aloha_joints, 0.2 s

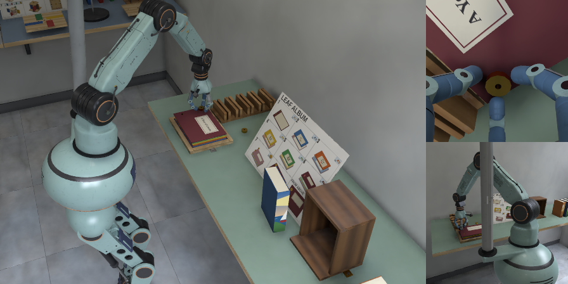R joints -37 42 96 -6 37 -81, 411 321 62, 0 0 -100, -54 84 0, 35, tips 0 -26 146, 21 13 146, -22 13 147. Torso joints 293. Base. Camera 73 -1390 1198, 18 77 -61, 97 -22 0
[-0.639, 0.729, 1.679, -0.109, 0.644, -1.419, 0.25, 0.000, -0.026, 0.146, 0.021, 0.013, 0.146, -0.022, 0.013, 0.147, 0.293, 0.000, 0.000, 0.000]

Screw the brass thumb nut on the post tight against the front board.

[-0.639, 0.730, 1.677, -0.112, 0.647, -1.928, 0.24, 0.000, -0.025, 0.147, 0.021, 0.012, 0.146, -0.022, 0.013, 0.146, 0.293, 0.000, 0.000, 0.000]
